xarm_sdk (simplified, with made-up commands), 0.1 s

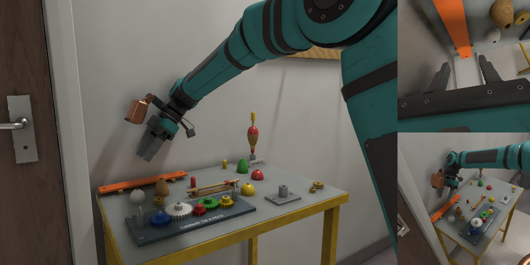R 643 498 96, -35 53 -77, -83 -55 0, 58. Camera -78 287 289, 98 7 -17, 6 -100 -2
arm.set_servo_cartesian([643.1, 497.8, 96.0, 179.8, 39.2, -56.6])
arm.set_gripper_position(445)

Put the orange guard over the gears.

arm.set_servo_cartesian([643.4, 497.8, 58.7, 179.7, 39.2, -56.7])
